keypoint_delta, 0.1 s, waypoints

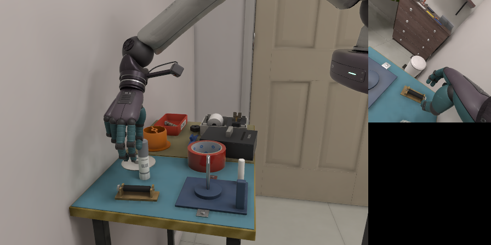R -119 270 611, 0 100 1, -19 1 -98, 44, tips 15 17 124, 24 76 125, 6 77 125, -10 40 66, -21 39 60. Camera 387, -1 32 95, 100 2 0

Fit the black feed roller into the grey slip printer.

R499564490494501497506500504t500499500i500500500m500500500l500500500
